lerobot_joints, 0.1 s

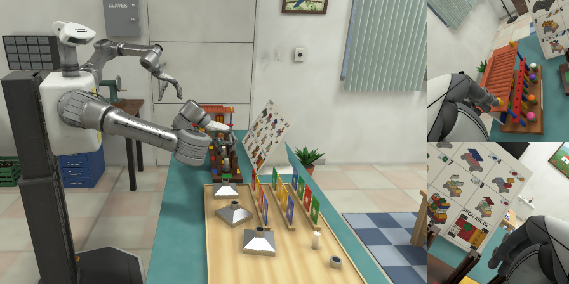R joints 63 47 -72 123 25 -102 103, 646 -149 134, 20 -8 -98, 91 -34 21, 24, tips 15 30 134, 26 71 135, 7 71 135, -11 43 71. L joints 92 96 -78 125 -104 73 -111, 512 333 265, 0 0 -100, -97 -26 0, 104, tips 9 10 133, 25 -112 135, 6 -113 135, -11 -113 131. Torso joints 696. Base. Camera 153 -1310 649, 33 87 -36, 94 -34 1
{"right_j1.pos": 63.1, "right_j2.pos": 47.3, "right_j3.pos": -71.6, "right_j4.pos": 122.6, "right_j5.pos": 25.4, "right_j6.pos": -101.7, "right_j7.pos": 102.6, "right_grip.pos": 23, "right_thumb_x.pos": 15.2, "right_thumb_y.pos": 30.3, "right_thumb_z.pos": 134.1, "right_index_x.pos": 25.6, "right_index_y.pos": 70.7, "right_index_z.pos": 135.3, "right_middle_x.pos": 6.9, "right_middle_y.pos": 70.9, "right_middle_z.pos": 135.4, "right_ring_x.pos": -10.5, "right_ring_y.pos": 43.4, "right_ring_z.pos": 71.4, "left_j1.pos": 92.3, "left_j2.pos": 95.7, "left_j3.pos": -77.9, "left_j4.pos": 124.9, "left_j5.pos": -104.0, "left_j6.pos": 73.2, "left_j7.pos": -111.3, "left_grip.pos": 100, "left_thumb_x.pos": 8.8, "left_thumb_y.pos": 9.9, "left_thumb_z.pos": 133.1, "left_index_x.pos": 24.9, "left_index_y.pos": -112.5, "left_index_z.pos": 134.8, "left_middle_x.pos": 6.5, "left_middle_y.pos": -112.6, "left_middle_z.pos": 135.3, "left_ring_x.pos": -11.4, "left_ring_y.pos": -113.2, "left_ring_z.pos": 131.3, "t1.pos": 695.6, "forward.pos": 0.0, "left.pos": 0.0, "turn_left.pos": 0.0}

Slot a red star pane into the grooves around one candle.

{"right_j1.pos": 63.6, "right_j2.pos": 49.4, "right_j3.pos": -69.8, "right_j4.pos": 123.3, "right_j5.pos": 27.2, "right_j6.pos": -101.1, "right_j7.pos": 101.0, "right_grip.pos": 20, "right_thumb_x.pos": 15.2, "right_thumb_y.pos": 32.3, "right_thumb_z.pos": 134.1, "right_index_x.pos": 25.6, "right_index_y.pos": 69.7, "right_index_z.pos": 135.3, "right_middle_x.pos": 6.9, "right_middle_y.pos": 68.9, "right_middle_z.pos": 135.4, "right_ring_x.pos": -10.6, "right_ring_y.pos": 43.9, "right_ring_z.pos": 71.4, "left_j1.pos": 92.3, "left_j2.pos": 95.7, "left_j3.pos": -77.9, "left_j4.pos": 125.0, "left_j5.pos": -104.0, "left_j6.pos": 73.2, "left_j7.pos": -111.2, "left_grip.pos": 100, "left_thumb_x.pos": 8.8, "left_thumb_y.pos": 9.9, "left_thumb_z.pos": 133.1, "left_index_x.pos": 24.9, "left_index_y.pos": -112.5, "left_index_z.pos": 134.8, "left_middle_x.pos": 6.5, "left_middle_y.pos": -112.6, "left_middle_z.pos": 135.3, "left_ring_x.pos": -11.4, "left_ring_y.pos": -113.2, "left_ring_z.pos": 131.3, "t1.pos": 695.6, "forward.pos": 0.0, "left.pos": -0.1, "turn_left.pos": 0.0}
